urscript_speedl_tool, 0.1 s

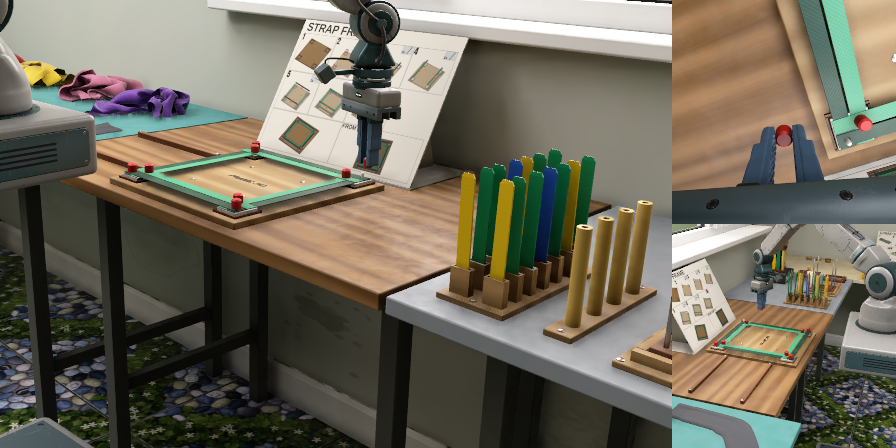R 65 340 1419, 0 100 0, -51 0 86, 15. Base. Camera 422, 1 31 95, 100 -3 0

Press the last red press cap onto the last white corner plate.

speedl(in_tool([-0.097, 0.184, 0.016, 0.00, 0.00, 0.00]), a=5)
rq_move(255)
set_base([0.000, 0.000, 0.00])
